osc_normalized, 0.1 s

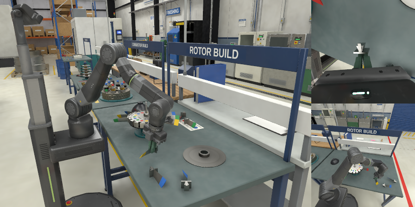R 328 -464 60, -9 23 -97, 36 -90 -25, 5. Base. Camera -49 -1368 593, 39 87 -29, 91 -42 -3

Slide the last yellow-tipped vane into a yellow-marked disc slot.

[0.035, 0.124, 0.096, -0.001, 0.000, 0.127, 1.00, 0.000, 0.000, 0.000]
